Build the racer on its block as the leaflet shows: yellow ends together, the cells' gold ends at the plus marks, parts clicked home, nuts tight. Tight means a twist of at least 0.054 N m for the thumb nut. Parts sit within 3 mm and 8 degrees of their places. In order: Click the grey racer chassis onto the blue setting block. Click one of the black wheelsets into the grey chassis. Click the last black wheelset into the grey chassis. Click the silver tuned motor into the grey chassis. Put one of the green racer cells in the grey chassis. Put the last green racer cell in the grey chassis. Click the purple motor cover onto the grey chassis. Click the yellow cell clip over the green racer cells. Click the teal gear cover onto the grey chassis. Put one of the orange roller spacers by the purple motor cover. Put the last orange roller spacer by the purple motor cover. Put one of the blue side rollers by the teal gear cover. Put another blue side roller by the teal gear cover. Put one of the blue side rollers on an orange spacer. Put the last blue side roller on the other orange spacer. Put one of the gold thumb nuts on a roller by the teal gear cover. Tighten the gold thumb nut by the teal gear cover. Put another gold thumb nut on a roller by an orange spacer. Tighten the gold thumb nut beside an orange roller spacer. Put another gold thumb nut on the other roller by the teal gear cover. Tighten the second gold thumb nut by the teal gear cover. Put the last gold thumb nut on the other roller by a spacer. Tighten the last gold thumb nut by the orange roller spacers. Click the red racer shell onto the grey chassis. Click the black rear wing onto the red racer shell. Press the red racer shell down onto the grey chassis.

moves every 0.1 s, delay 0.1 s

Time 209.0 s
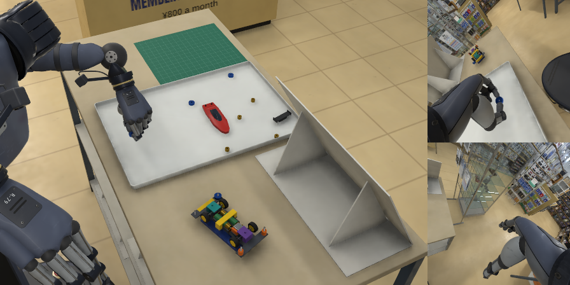C545 R453633337500600500590500457096t515488623i521606624m504606625r487607622l472604602e377615294 L448736498500600500450500587005t518468607i518440608m506456564r490459558l478459552e361688520

L531491455500509500500e544523509
L532493455499509500500e548519512
L532495455499509500500e553515513
L531497456500510500500e556515507
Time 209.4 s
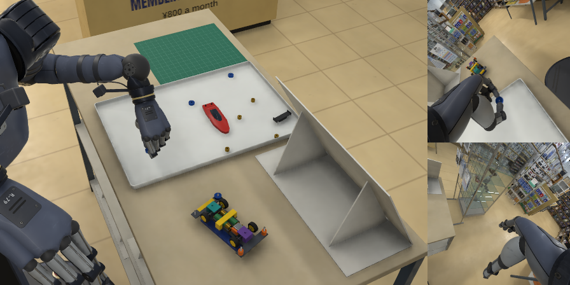C545 R453633337500600500590500457096t515488623i521606624m504606625r487607622l472604602e377615294 L462733479500600500462500593005t518468607i518440608m506456564r490459558l478459552e382697525

L531498455500510500500
L532499455499509499500
L532500455499509499500
L531500455499509500500e554514478
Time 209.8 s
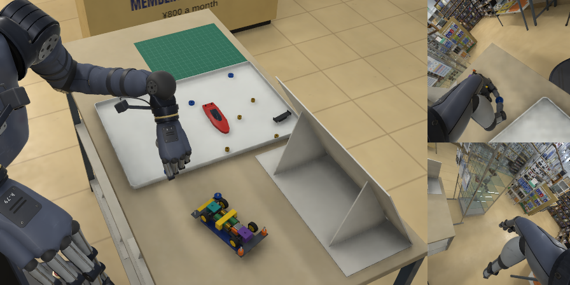C545 R453633337500600500590500457096t515488623i521606624m504606625r487607622l472604602e377615294 L474733462500600501474499597005t518468607i518440608m506456564r490459558l478459552e401702524

L530501456499509500500
L528502459499508499500
L522502468500506499500
L515501477499505500500
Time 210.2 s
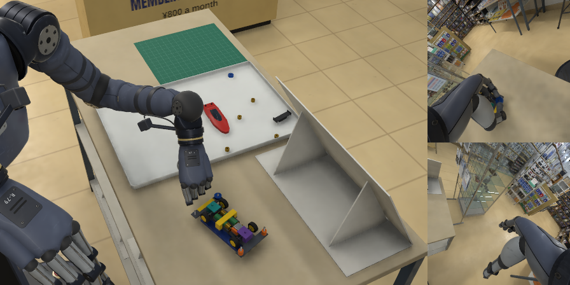C545 R453633337500600500590500457096t515488623i521606624m504606625r487607622l472604602e377615294 L488734442500600501488499599005t518468607i518440608m506456564r490459558l478459552e427707511

L508500488
hold
hold
hold
